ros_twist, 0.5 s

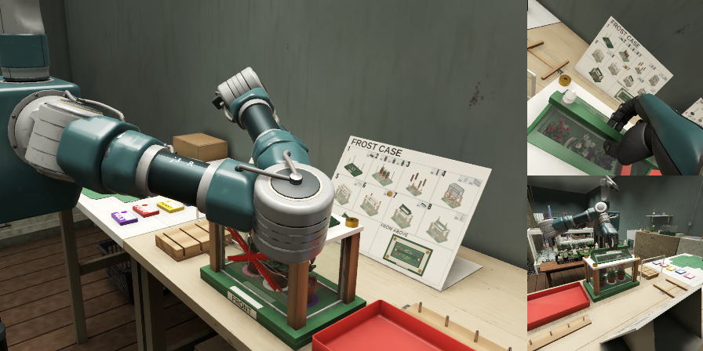R 465 -169 259, 0 -1 -100, 100 1 0, 19, tips 15 30 124, 23 63 125, 6 65 125, -10 40 66, -21 39 60. Base. Camera -129 -849 565, 60 74 -30, 78 -63 1

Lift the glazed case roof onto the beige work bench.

twist: {linear: {x: 0.000, y: 0.001, z: -0.002}, angular: {x: 0.00, y: 0.00, z: 0.00}}
gripper: {position: 0.000}
thumb: {thumb_x: 0.000, thumb_y: 0.003, thumb_z: 0.000}
index: {index_x: 0.000, index_y: -0.004, index_z: 0.000}
middle: {middle_x: 0.001, middle_y: -0.008, middle_z: 0.001}
ring: {ring_x: 0.000, ring_y: 0.000, ring_z: 0.000}
little: {little_x: 0.000, little_y: 0.000, little_z: 0.000}
cmd_vel: {linear: {x: 0.000, y: 0.000}, angular: {z: 0.000}}
